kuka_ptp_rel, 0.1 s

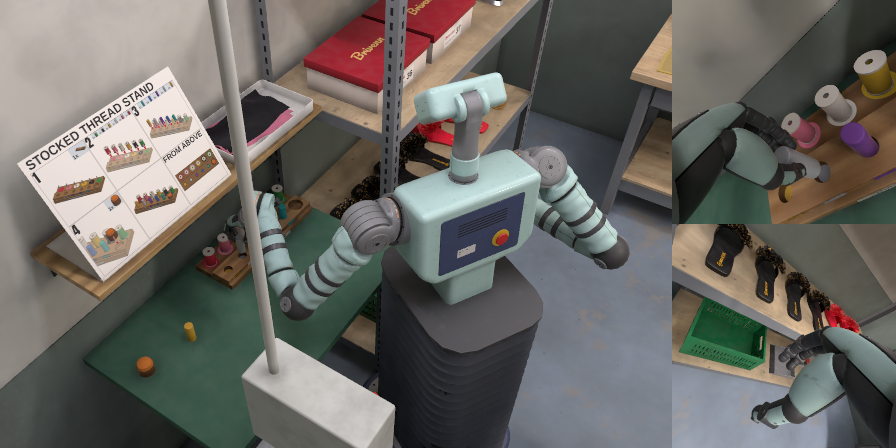R joints -38 30 -5 136 28 -62 34, 223 -300 9, 0 0 -100, 100 1 0, 55, tips 13 5 105, 18 73 105, 3 73 106. L joints 10 33 9 110 45 -108 76, 445 442 105, 0 -1 -100, -77 -64 0, 17, tips 13 -24 104, 18 -52 105, 3 -55 105. Torso joints 285. Base. Camera -938 770 1544, 64 -30 -71, -44 -90 -2

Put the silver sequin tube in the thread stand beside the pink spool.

R: GRIP(55.8)
L: PTP_REL {A1 -0.21, A2 -0.07, A3 -0.31, A4 -0.38, A5 -0.60, A6 0.89, A7 -0.20}
L: GRIP(2.0)
